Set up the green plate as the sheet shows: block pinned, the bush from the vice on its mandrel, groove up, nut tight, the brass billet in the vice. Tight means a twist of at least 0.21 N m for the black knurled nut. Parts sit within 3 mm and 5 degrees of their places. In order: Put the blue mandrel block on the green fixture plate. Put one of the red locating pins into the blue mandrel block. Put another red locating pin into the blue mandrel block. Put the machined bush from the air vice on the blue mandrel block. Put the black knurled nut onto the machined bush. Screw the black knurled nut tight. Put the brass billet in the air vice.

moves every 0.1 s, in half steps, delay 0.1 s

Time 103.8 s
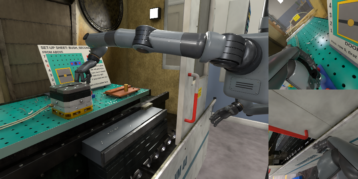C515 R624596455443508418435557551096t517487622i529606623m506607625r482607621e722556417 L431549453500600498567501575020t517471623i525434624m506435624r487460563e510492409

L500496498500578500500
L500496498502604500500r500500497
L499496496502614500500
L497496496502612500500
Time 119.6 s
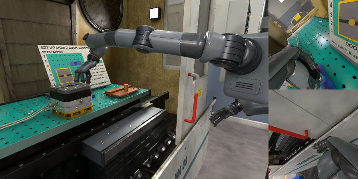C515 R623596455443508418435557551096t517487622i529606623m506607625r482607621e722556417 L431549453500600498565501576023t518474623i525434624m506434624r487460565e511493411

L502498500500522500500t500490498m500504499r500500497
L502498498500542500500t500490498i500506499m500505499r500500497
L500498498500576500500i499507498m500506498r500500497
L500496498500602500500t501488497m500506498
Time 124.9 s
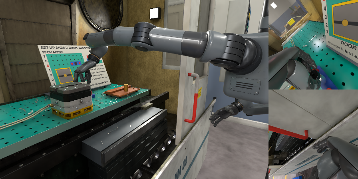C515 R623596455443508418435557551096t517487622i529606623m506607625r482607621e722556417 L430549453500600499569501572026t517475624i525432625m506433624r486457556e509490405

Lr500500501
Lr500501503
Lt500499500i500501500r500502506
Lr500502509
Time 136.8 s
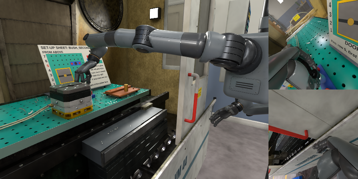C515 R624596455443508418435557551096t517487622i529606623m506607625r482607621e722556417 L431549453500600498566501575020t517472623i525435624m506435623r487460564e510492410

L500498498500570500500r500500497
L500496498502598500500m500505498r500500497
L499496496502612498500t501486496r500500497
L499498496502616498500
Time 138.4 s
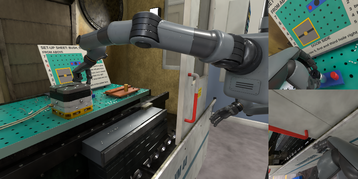C515 R624596455443508418435556551096t517487622i529606623m506607625r482607621e723556417 L431550453501600498598499480023t517473623i525433624m506435624r487459557e508488378

L503500506498388500500
L501502506498394502500
L498504502496408501500
L500502500498438500500t501499499
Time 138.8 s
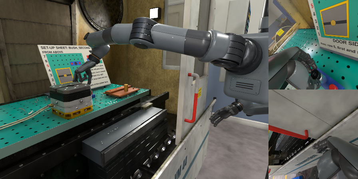C515 R624596455443508418435556551096t517487622i529606623m506607625r482607621e723556417 L431549453500600499583500556025t516475623i525432624m506433624r487459558e508489398

L502502500498472500500
hold
Lt501499500
hold
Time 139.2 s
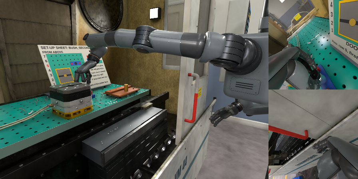C515 R624596455443508418435556551096t517487622i529606623m506607625r482607621e723556417 L431549453500600498564502577025t517475623i525432624m506433624r487459558e511493411

Lt500498500
L500500502
L500502502t500498500
hold
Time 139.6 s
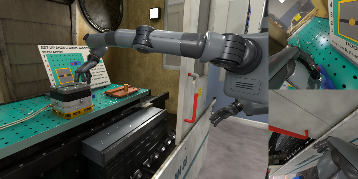C515 R624596455443508418435556551096t517487622i529606623m506607625r482607621e723556417 L431549453500600498564502577025t517474623i525432624m506433624r487459558e511493411

hold
Lt500500501i500499500m500499501r500500502
Lr500501509
L498498500502502500500t500495499i500502500m500502500r500501508
Lt501488497i500506499m500505498r500500502
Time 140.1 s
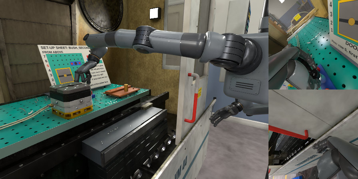C515 R624596455443508418435556551096t517487622i529606623m506607625r482607621e722556417 L431549453500600498564502577026t517474624i525432624m506432625r487459561e511493411

L500498500500506500500t501485496i499507499m500506498r500500497
L502498498500522500500m500505498
L502498498500544500500t501486496i499507498m500507498r500500497
L500498498500576500500r500500497
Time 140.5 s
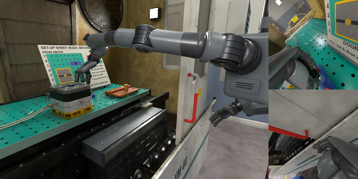C515 R624596455443508418435557551096t517487622i529606623m506607625r482607621e723556417 L431549454500600498570501571020t517471623i525434624m506434624r487460562e510491407

L499496496502602500500t501486496e490472386
L499496496502614500500r500499497
L499498496502612500500
L500498498502594500500
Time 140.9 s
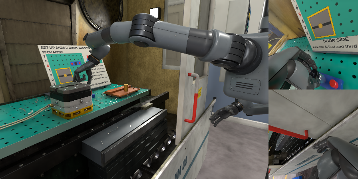C515 R624596455444508418435557551096t517487622i529606623m506607625r482607621e722556417 L431550453500600498598500521020t517471623i525435624m506435624r487460559e508487385

L498498498502572500500r500499499
L498498498502540502500
hold
L498498498500502500500
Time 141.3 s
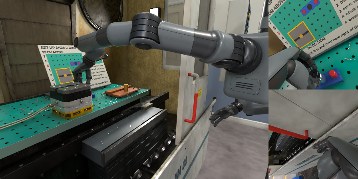C515 R623596455444508418435557551096t517487622i529606623m506607625r482607621e722556417 L431550453500600498591499458019t518471623i525435624m506435624r487458557e509489375

hold
hold
L498498498502484500500t500489497i500505499m500504499r500499500
L498498498502464500500t500496499i500502499m500501499r500499500
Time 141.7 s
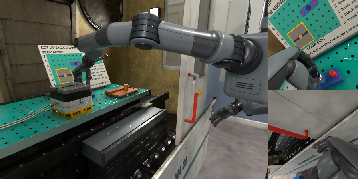C515 R624596455443508418435557551096t517487622i529606623m506607625r482607621e722556417 L431550453500600498590499457019t518471623i525435624m506435624r487458557e509489375

L500498500500436500500t500501500i500499500m500499500r500501500
L500498502498410500500t500501500i500499500m500499500r500501500
L500500502498392500500t500501500i500498500m500498500
L501500504498386500500e502506617
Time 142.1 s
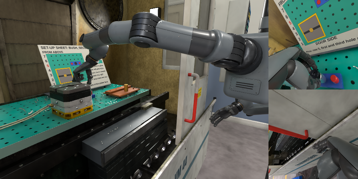C515 R624596455443508418435556551096t517487622i529606623m506607625r482607621e722556417 L431550453501600499600499501024t517474624i525433624m506434624r487458557e508487382

L501502504498396500500m500499500
L498502502498412500500t501499500i500501500
L500504500498444500500i500501500
hold
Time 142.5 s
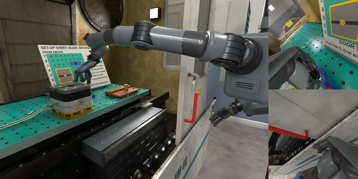C515 R624596455443508418435557551096t517487622i529606623m506607625r482607621e722556417 L430549453500600499571501570026t517475624i525432624m506432624r487458557e510491406

L502500498
hold
hold
Lt500499499
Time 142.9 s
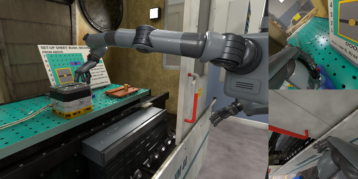C515 R624596455443508418435556551096t517487622i529606623m506607625r482607621e722556417 L431549453500600499564501577025t518474624i525433624m506432624r487458557e511492411

Lt499500500i500502501m500503501r500502510
Lt499497499i500499500m500501500
Lt500491498i500502499m500502499r500500505
L500500500500502500500t501486497i500505499m500504498r500499498
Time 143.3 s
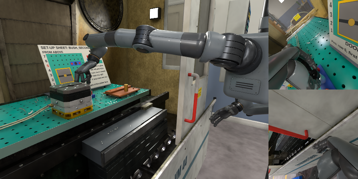C515 R623596455443508418435556551096t517487622i529606623m506607625r482607621e722556417 L431549453500600498565501576024t517474623i525434625m506434625r487460565e511492411

L500498500500510500500t501485496i500505499m500505498r500500497
L502498498500528500500i500506499m500506498r500500497
L502498498500552500500t501486497i499507498r500500497
L499496496500584498500t501487497
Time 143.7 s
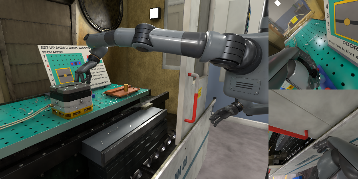C515 R624596455443508418435557551096t517487622i529606623m506607625r482607621e722556417 L431549454500600498572502569020t517470623i525434624m506434624r487460562e510491406

L499496496500608498500m500506498r500500497
L497496496502616500500
L497498496502608500500
L498498498502588500500r500499498
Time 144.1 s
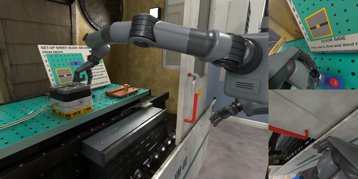C515 R624596455444508418435556551096t517487622i529606623m506607625r482607621e722556417 L431550453501600497599500515020t517471623i525434624m506435624r487459559e508487384

L498498498502562502500
L498498498502530502500
L498498498502510500500t500486496r500499499
hold
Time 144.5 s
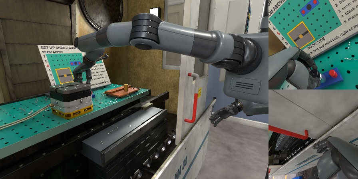C515 R623596455444508418435556551096t517487622i529606623m506607625r482607621e722556417 L431550453500600497591499458019t518471623i525434624m506435624r487458557e509489375

hold
L498498498500484500500t500492498i500504499m500503499
L498498498500464500500t500499500i500501500m500501500
L498498500500434500500t500501500i500499500m500499500e499482538
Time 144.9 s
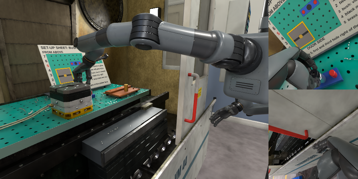C515 R624596455443508418435556551096t517487622i529606623m506607625r482607621e722556417 L431550453500600498592499461020t518471623i525434624m506435624r486458556e508489376

L500498500500408500500t500501500i500498500m500498500
L500498502498392500500t500501500i500498500
L501502504498386500500
L501502504498396502500
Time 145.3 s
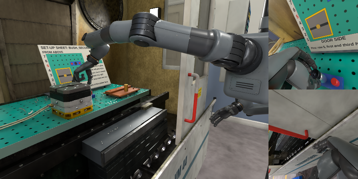C515 R624596455444508418435556551096t517487622i529606623m506607625r482607621e722556417 L431549453501600499597499523025t517474624i525432624m506433624r486458556e508487388

L499502504498414502500i500501500
L500502502498446500500t501499499
L502504500498478498500t501498499
L502502498t501500500r500501501
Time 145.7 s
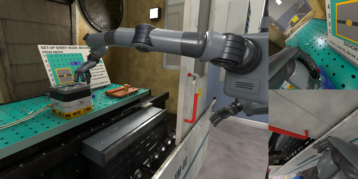C515 R623596455443508418435557551096t517487622i529606623m506607625r482607621e722556417 L430549454500600499566501576025t518474624i525432624m506433624r486458556e510492410

hold
Lt499501500m500501500r500502508
L500500500500502500500t499498500r500501510
Lt499492498i500503499m500503499r500500506
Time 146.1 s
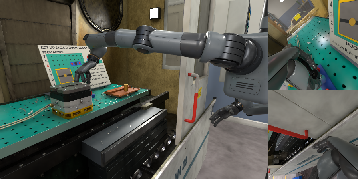C515 R624596455443508418435556551096t517487622i529606623m506607625r482607621e722556417 L431549453500600498564501577025t518475623i525433624m506433624r487459559e511493411

L500500500500502500500t500486497i500506499m500505498r500499499
L500500500500506500500t501485496i499507498m500506498r500500497
L502498498500520500500r500500497
L502498498500538500500i499507498m500506498r500500497
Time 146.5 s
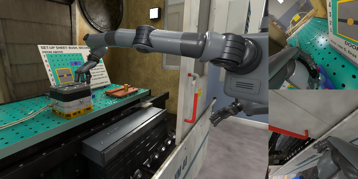C515 R624596455443508418435556551096t517487622i529606623m506607625r482607621e722556417 L431549453500600498566501575020t517471623i525434624m506435623r487459563e511492410

L500498498502568500500
L500496498502598500500r500500497
L499496496502612500500
L497496496502614500500r500499497
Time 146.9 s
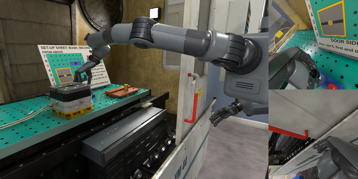C515 R624596455444508418435556550096t517487622i529606623m506607625r482607621e722556417 L431550453500600498594501535020t518471623i525435624m506435623r487459560e508487392

L498498498500600500500
L500498498502578502500
L500498498502546502500
hold
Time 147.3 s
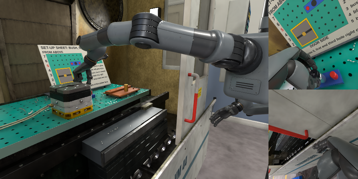C515 R624596455444508418435556551096t517487622i529606623m506607625r482607621e722556417 L431550453500600497595499470019t518471623i525435624m506436623r487458557e508489376

L498498500
hold
hold
L498498498500486498500t499489497i500506499m500504499r500499499
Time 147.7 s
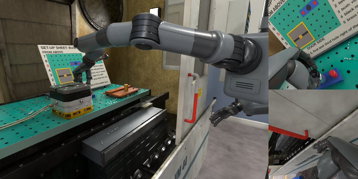C515 R624596455443508418435556551096t517487622i529606623m506607625r482607621e722556417 L431550453499600498590500457019t518471623i525435624m506436623r487458557e509489375

L498496498500466498500t500495499i500502500m500502500r500499500
L500498500500434500500t501500500i500499500m500500499r500501500e499482538
L500500500500408500500t501501500m500499500r500501501
L500498500498392500500t500501500i500499500m500499500
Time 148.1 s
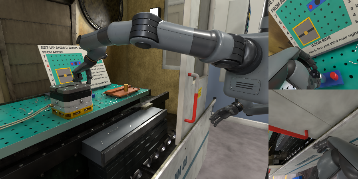C515 R623596455443508418435556551096t517487622i529606623m506607625r482607621e722556417 L431550453501600498599499483021t518472623i525434624m506435624r487458557e508487379

L502500502498388500500m500499500
L501502504498396502500
L499502504498412502500
L500504502498446500500t501498500i500501500
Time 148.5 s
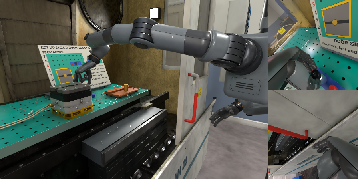C515 R624596455444508418435556551096t517487622i529606623m506607625r482607621e723556417 L431549453500600499581501559025t517475623i525433624m506434624r487458557e509489400

L502504500498480498500t501498499
hold
L500500498500500500500
hold
